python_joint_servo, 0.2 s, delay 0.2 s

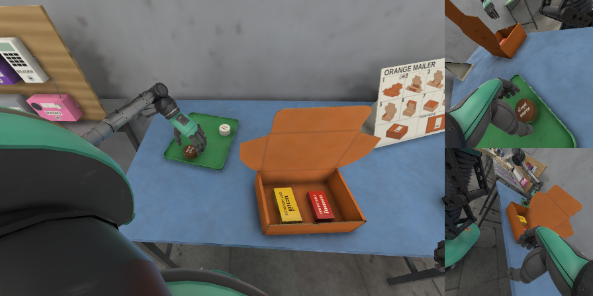R joints 7 59 -5 96 108 -85 -81, 381 -311 132, 0 20 -98, 3 98 20, 57, tips 15 11 124, 21 83 125, 4 83 125, -13 84 122, -27 86 109. L joints 22 54 -14 70 92 -89 -95, 420 424 53, 0 1 -100, -9 100 1, 80, tips 15 -1 125, 21 -95 126, 4 -96 125, -13 -94 122, -28 -94 107. Torso joints 326. Base. Head 33 46. Camera 89 44 581, 55 38 -74, 54 -84 -3
right.servo_j([0.125, 1.038, -0.088, 1.674, 1.879, -1.490, -1.416])
right.gripper.move(0.057)
right.move_thumb(0.015, 0.011, 0.124)
right.move_index(0.021, 0.083, 0.125)
right.move_middle(0.004, 0.083, 0.125)
right.move_ring(-0.013, 0.084, 0.122)
right.move_little(-0.027, 0.086, 0.109)
left.servo_j([0.377, 0.949, -0.248, 1.216, 1.606, -1.545, -1.659])
left.gripper.move(0.080)
left.move_thumb(0.015, -0.001, 0.125)
left.move_index(0.021, -0.095, 0.126)
left.move_middle(0.004, -0.096, 0.125)
left.move_ring(-0.013, -0.094, 0.122)
left.move_little(-0.028, -0.094, 0.107)
torso.move(0.326)
base.move(0.000, 0.000, 0.000)
head.move(0.569, 0.797)

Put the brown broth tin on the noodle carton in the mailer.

right.servo_j([0.124, 1.038, -0.087, 1.675, 1.879, -1.490, -1.416])
right.move_index(0.021, 0.082, 0.125)
right.move_ring(-0.013, 0.085, 0.122)
left.servo_j([0.385, 0.907, -0.270, 1.145, 1.578, -1.515, -1.717])
left.gripper.move(0.071)
left.move_thumb(0.015, -0.004, 0.125)
left.move_index(0.021, -0.091, 0.126)
left.move_middle(0.004, -0.090, 0.125)
left.move_ring(-0.013, -0.089, 0.122)
left.move_little(-0.028, -0.091, 0.108)
head.move(0.568, 0.797)
